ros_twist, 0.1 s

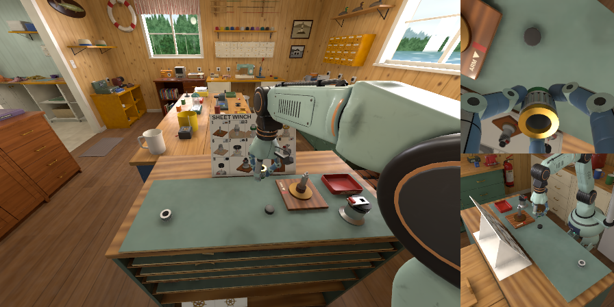R 469 84 161, 1 -1 -100, -2 100 -1, 29, tips 0 -21 146, 20 11 146, -20 11 146. Base. Head -2 34. Camera 70 206 523, 82 -3 -57, -4 -100 0

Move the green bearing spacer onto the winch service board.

twist: {linear: {x: -0.041, y: 0.225, z: -0.037}, angular: {x: 0.00, y: 0.00, z: 0.00}}
gripper: {position: 0.014}
thumb: {thumb_x: 0.000, thumb_y: 0.000, thumb_z: 0.000}
index: {index_x: 0.000, index_y: 0.000, index_z: 0.000}
middle: {middle_x: 0.000, middle_y: 0.000, middle_z: 0.000}
cmd_vel: {linear: {x: 0.000, y: 0.000}, angular: {z: 0.00}}
head: {pan: 0.00, tilt: 0.00}
